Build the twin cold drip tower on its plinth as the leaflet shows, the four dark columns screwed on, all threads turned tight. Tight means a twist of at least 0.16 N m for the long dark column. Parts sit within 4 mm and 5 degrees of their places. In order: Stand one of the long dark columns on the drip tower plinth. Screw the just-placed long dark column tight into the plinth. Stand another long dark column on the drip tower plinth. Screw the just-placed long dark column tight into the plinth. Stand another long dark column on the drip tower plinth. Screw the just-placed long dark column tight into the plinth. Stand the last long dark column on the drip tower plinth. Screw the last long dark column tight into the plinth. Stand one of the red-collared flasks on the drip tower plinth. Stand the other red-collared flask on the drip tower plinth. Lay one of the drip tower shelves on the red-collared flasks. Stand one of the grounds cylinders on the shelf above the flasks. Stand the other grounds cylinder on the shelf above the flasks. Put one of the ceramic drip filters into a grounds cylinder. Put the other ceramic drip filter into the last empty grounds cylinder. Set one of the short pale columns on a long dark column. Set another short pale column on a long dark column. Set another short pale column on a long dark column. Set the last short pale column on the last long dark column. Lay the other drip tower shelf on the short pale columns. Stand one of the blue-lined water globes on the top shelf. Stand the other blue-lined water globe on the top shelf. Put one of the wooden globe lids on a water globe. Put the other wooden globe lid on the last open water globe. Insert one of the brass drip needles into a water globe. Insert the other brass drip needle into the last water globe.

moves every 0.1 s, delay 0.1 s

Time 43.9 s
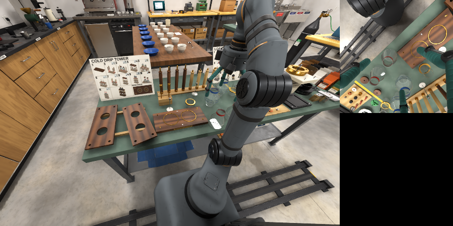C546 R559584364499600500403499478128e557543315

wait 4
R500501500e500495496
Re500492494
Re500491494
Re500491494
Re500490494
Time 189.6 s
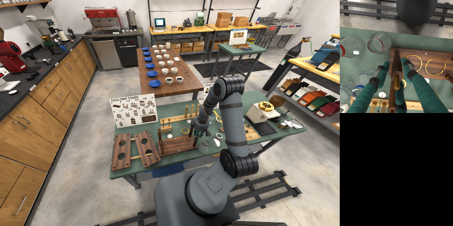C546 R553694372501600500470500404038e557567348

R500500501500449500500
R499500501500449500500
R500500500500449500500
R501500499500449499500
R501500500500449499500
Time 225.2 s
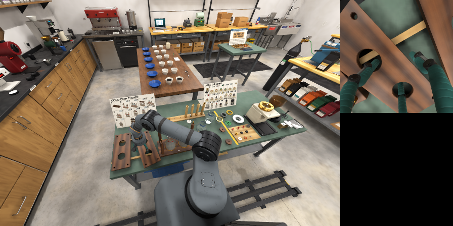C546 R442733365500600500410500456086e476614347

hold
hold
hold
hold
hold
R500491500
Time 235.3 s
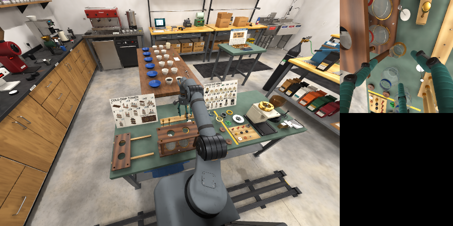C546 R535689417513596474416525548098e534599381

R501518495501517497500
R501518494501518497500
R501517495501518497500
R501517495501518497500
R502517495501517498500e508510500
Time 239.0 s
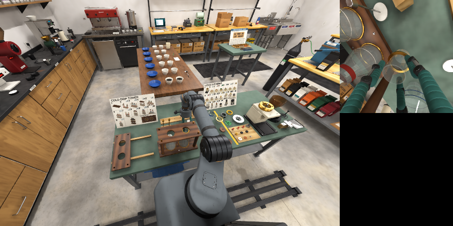C546 R536715408507595470455530584060e538612381

R501484501500500500500
R500487501
R500492500
hold
hold
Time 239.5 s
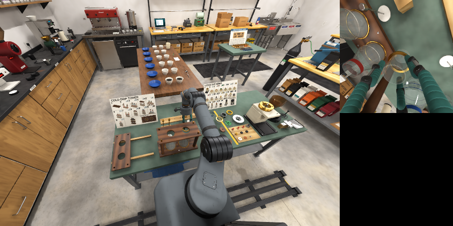C546 R536709408507595470455530584060e539608381

hold
R498489501
R495478503
R490467506
R485462508
R482457511
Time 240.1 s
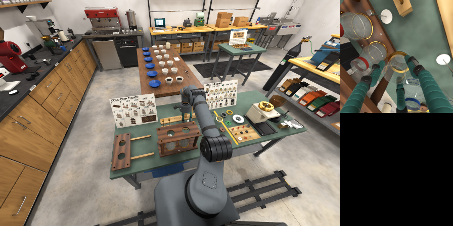C546 R533698411507595470455529584060e536600380

R481456511500500499500
R481455509
R480455506
R478457499500500500500
R477460489
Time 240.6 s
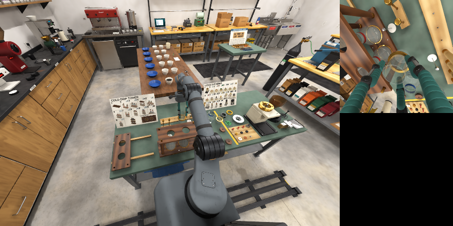C546 R522674415507596471455529584060e527591379

R477465477e492469481
R477471467500500499500e496467474
R480480460
R481487455
R482492453499500501500
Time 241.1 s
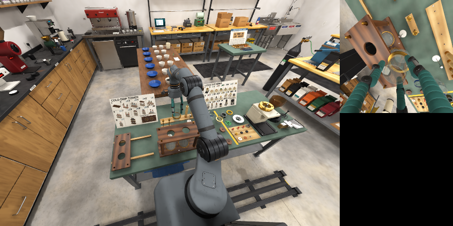C546 R510658399508596472455528585060e525572364

R483494453
R484494455
R486496460
R490503472
R494508484
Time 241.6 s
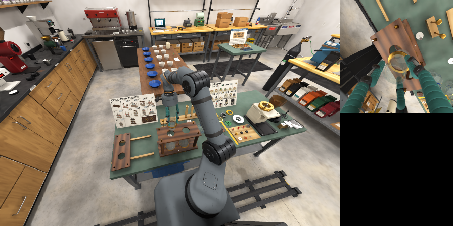C546 R501656376508596473454528584060e525562350

R497506493
R500502498
hold
R500500500501500500500
hold
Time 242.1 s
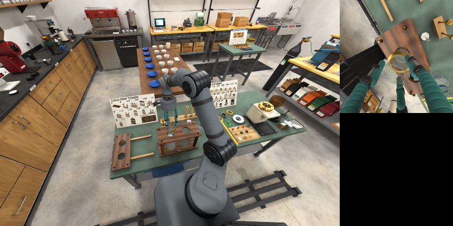C546 R500658373508596472454529584060e525562349

hold
hold
hold
hold
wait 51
R500505499
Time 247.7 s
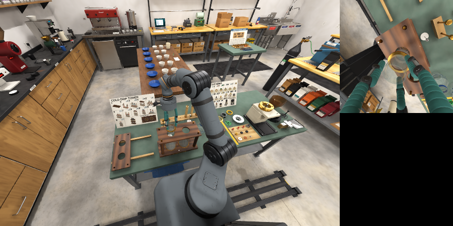C546 R500658373508596472454528585060e525562349

R500510498499500501500
R501510498
R501509500
R500507500
R500506500
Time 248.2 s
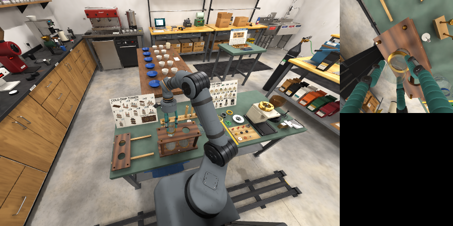C546 R501663372507596471454528584060e525564351

R500504500
hold
hold
hold
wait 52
R500501500
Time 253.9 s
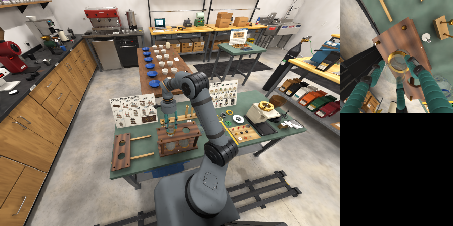C546 R501664372507596472454528584060e524564351

R500507500
R500514500
R500516500
R500515500
R500512500
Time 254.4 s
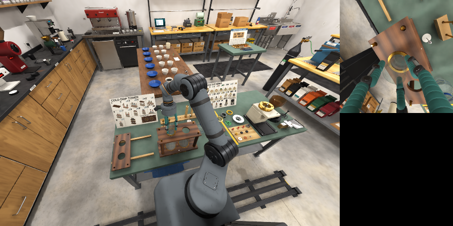C546 R501671372507596471454529584060e523568353

R500508500
R500504500
hold
hold
R499502500500500500524
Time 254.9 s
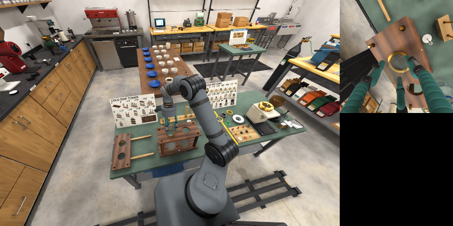C546 R501673373507596471454528584060e523569354

hold
hold
hold
R501499500
hold
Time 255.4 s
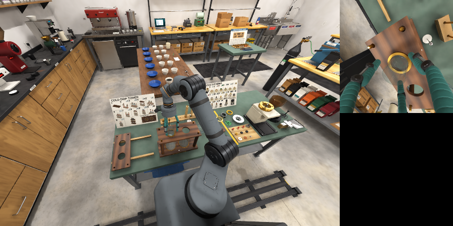C546 R500674373507596471454528584084e523569354

R500496502
R499490503
R498483505
R498476506
R499474506
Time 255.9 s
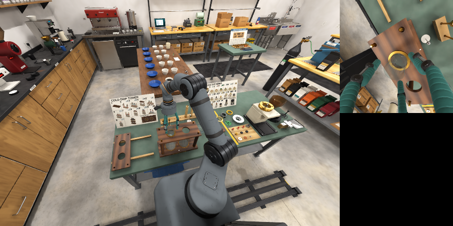C546 R500668374506596472454528584084e523567353

R499474503
R500481502500500499500
R500492501
R500499500
hold
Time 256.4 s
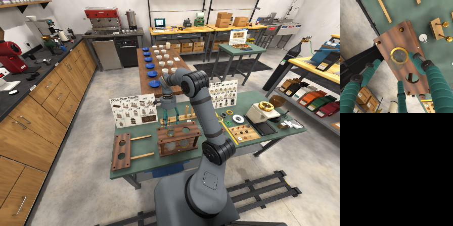C546 R500658376507596472454528584084e524563351

hold
B500497500
B500488500
B500476500
B500464500
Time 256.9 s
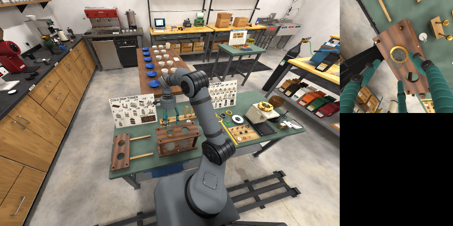C546 R500658376508596472454529584084e525563352

B500454500
B500445501
B500440501
B500437501
B500437500
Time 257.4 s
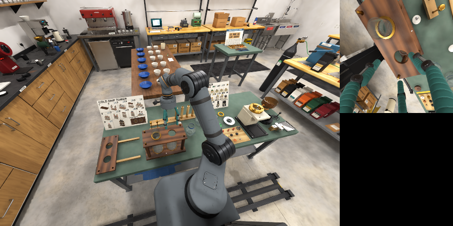C546 R500658376507596472454528584084e524563351

B500440500
B500445501
B500452501
B500461500
B500473500
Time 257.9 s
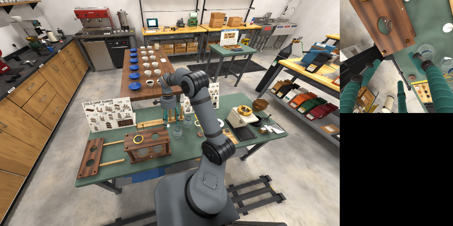C546 R499658376507596472454528584084e523563351

B500485500
hold
hold
hold
hold
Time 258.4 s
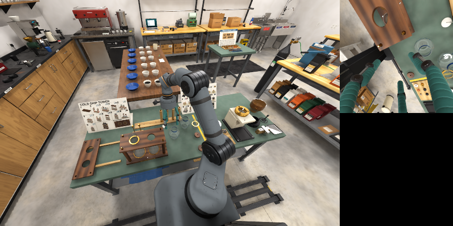C546 R500658376507596472454528584084e524563351

hold
hold
hold
hold
R501492501500496501500
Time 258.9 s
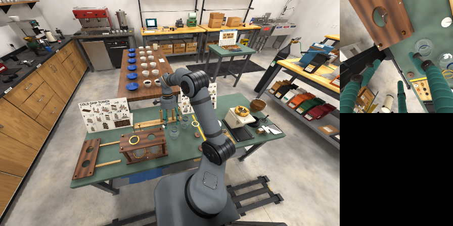C546 R500658376507596472454528584084e524563351

R504485503501491501500
R511488509501487502500
R519495515501484503500
R525506519501483503500
R526514520501482503500
